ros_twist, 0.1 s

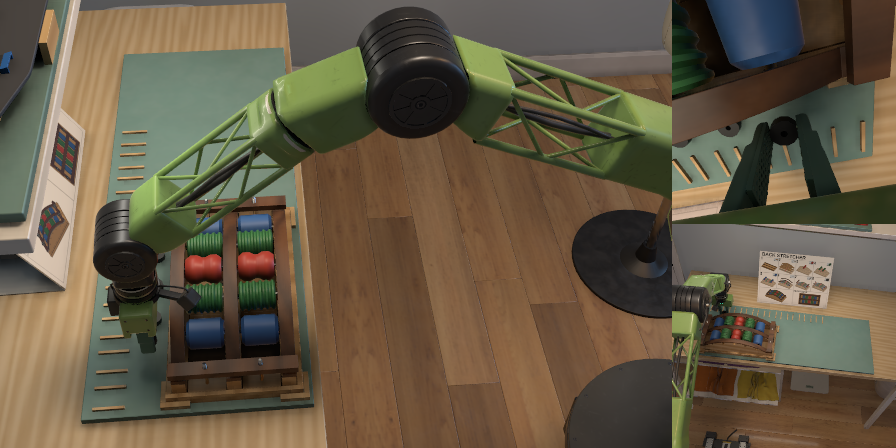R 1033 262 832, 1 0 -100, -23 97 0, 26. Base. Camera 646 1050 2001, 8 -68 -73, -99 -13 1

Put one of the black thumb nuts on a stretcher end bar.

twist: {linear: {x: -0.037, y: 0.005, z: 0.128}, angular: {x: -0.02, y: 0.07, z: 1.35}}
gripper: {position: 0.015}
cmd_vel: {linear: {x: 0.000, y: 0.000}, angular: {z: 0.00}}
